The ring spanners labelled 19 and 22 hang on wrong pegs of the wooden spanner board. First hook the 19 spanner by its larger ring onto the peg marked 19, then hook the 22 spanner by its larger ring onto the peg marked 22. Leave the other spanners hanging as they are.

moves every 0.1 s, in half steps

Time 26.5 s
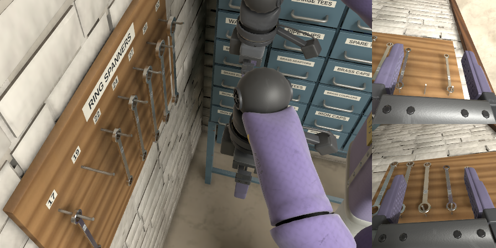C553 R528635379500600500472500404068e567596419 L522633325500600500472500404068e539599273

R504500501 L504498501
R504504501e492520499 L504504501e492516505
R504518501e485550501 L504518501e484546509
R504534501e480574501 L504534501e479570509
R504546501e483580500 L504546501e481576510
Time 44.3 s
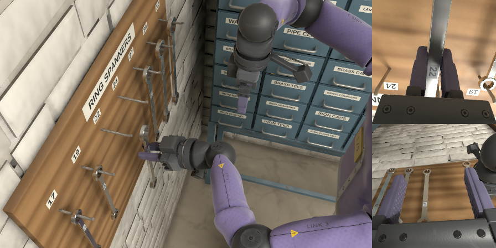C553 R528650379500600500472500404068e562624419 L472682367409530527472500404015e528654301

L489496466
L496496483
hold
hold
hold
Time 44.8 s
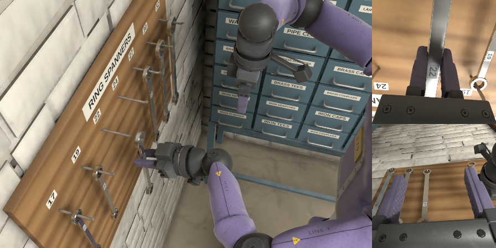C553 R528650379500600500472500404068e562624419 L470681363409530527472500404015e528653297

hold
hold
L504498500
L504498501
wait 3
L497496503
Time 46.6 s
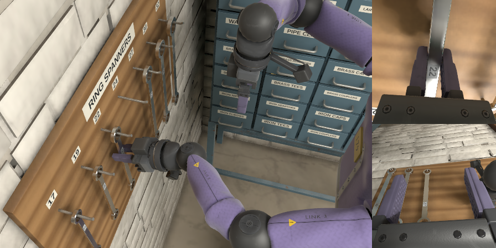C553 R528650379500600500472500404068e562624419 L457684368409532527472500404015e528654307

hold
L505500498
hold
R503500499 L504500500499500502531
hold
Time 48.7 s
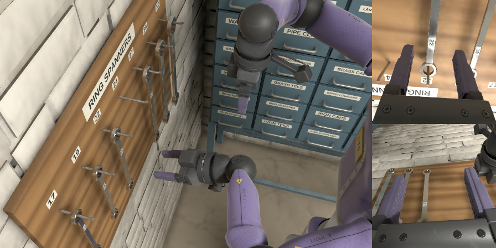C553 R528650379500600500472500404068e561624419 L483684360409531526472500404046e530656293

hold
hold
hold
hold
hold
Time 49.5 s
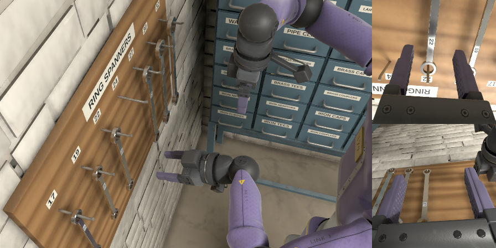C553 R528650379500600500472500404068e561624419 L484684360409531526472499404046e530657293

done
